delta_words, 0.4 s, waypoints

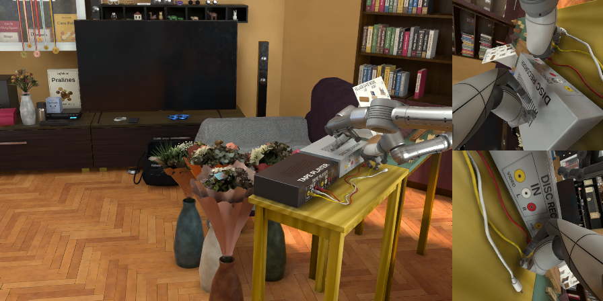R 667 779 2030, 37 82 44, -76 -1 65, 0, tips 17 40 134, 17 62 136, 7 49 68, -11 47 60. L 484 681 2001, -43 82 38, -66 0 -75, 7, tips 16 -34 134, 17 -68 135, 7 -47 80, -11 -44 71. Base. Camera 795, 0 33 94, 100 -1 0

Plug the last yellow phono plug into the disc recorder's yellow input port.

R left 3 up 41 away 3 tipaway 1 ccw 1 tipleft 2 open 1t500505499i501493498m500500501r500499501 L left 1 down 2 away 2 tipaway 0t500500501i499500500m500500500r500500499 B500500500
